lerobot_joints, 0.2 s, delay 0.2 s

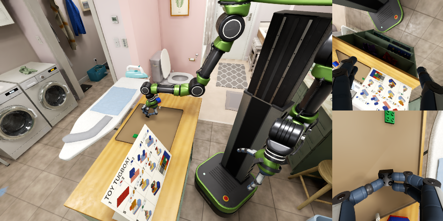R joints 39 15 79 6 -112 7, 472 -524 94, 30 -22 -93, 63 -69 36, 14, tips 0 -16 130, 12 15 131, -12 15 131. L joints 6 -16 142 -9 -101 -128, 359 212 266, 4 -40 -92, 56 77 -31, 126, tips 0 75 145, 12 -74 147, -12 -74 147. Torso joints 802. Base. Camera 787 325 880, -37 -66 -65, -84 54 -6
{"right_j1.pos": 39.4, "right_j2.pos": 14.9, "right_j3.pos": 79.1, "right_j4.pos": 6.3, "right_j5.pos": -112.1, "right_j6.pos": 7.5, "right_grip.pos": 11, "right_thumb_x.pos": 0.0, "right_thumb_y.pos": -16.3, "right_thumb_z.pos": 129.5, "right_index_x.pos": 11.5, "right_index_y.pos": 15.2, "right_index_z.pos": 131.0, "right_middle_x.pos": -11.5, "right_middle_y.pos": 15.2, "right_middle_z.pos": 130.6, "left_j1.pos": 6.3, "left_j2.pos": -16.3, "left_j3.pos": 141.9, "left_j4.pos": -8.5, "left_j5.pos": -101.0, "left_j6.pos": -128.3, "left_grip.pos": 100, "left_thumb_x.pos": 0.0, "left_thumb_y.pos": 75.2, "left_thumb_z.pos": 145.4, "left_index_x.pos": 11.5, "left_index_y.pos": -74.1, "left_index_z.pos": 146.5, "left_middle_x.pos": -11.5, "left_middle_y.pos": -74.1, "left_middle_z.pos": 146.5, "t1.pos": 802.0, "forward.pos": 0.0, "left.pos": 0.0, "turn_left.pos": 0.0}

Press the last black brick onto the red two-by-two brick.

{"right_j1.pos": 41.9, "right_j2.pos": 17.1, "right_j3.pos": 77.7, "right_j4.pos": -24.6, "right_j5.pos": -110.5, "right_j6.pos": -35.2, "right_grip.pos": 0, "right_thumb_x.pos": 0.0, "right_thumb_y.pos": -5.1, "right_thumb_z.pos": 122.5, "right_index_x.pos": 11.5, "right_index_y.pos": 6.3, "right_index_z.pos": 125.9, "right_middle_x.pos": -11.5, "right_middle_y.pos": 6.4, "right_middle_z.pos": 126.4, "left_j1.pos": 6.2, "left_j2.pos": -16.3, "left_j3.pos": 142.0, "left_j4.pos": -8.5, "left_j5.pos": -101.0, "left_j6.pos": -128.3, "left_grip.pos": 100, "left_thumb_x.pos": 0.0, "left_thumb_y.pos": 75.2, "left_thumb_z.pos": 145.4, "left_index_x.pos": 11.5, "left_index_y.pos": -74.1, "left_index_z.pos": 146.5, "left_middle_x.pos": -11.5, "left_middle_y.pos": -74.1, "left_middle_z.pos": 146.5, "t1.pos": 802.0, "forward.pos": 0.0, "left.pos": 0.0, "turn_left.pos": 0.0}
